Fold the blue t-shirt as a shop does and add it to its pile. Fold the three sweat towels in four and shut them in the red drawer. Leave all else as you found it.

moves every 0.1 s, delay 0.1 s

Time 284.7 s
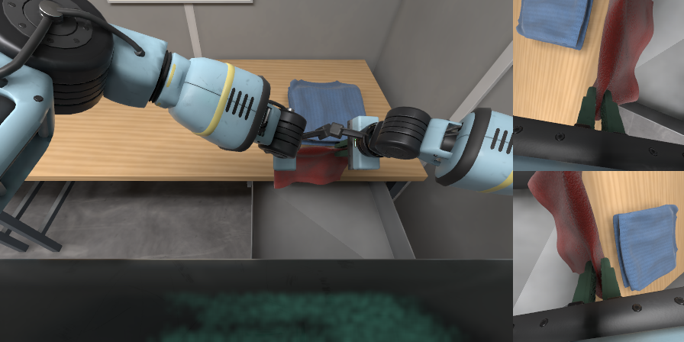C552 R555618358484581557500442582010e625564282 L520618358516581556500557418009e449530312 E500552

hold
hold
hold
hold
hold
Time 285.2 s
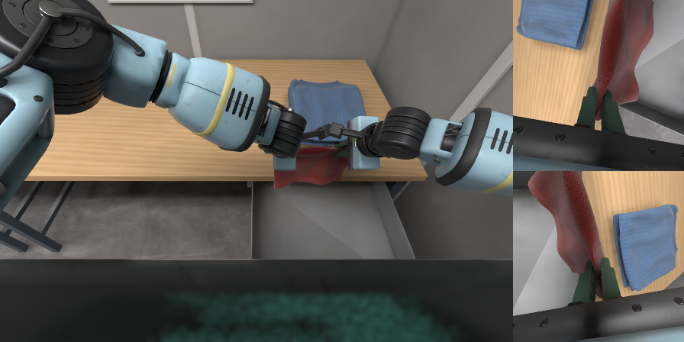C552 R555618358484581557500442582010e625564282 L520618358516581556500557418009e449530312 E500552

hold
hold
hold
hold
hold
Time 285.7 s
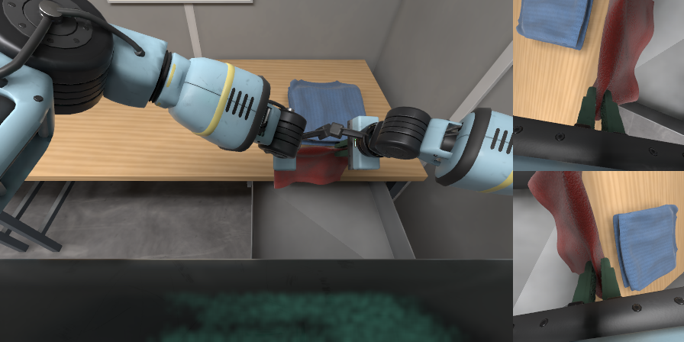C552 R555618358484581557500442582010e625564282 L520618358516581556500557418009e449530312 E500552

hold
hold
R503506497501500500500 L502506497501500500500
R506513494502500500500 L506513494502500500500e502515502
R509521490504500500500 L509521490504500500500e504526503
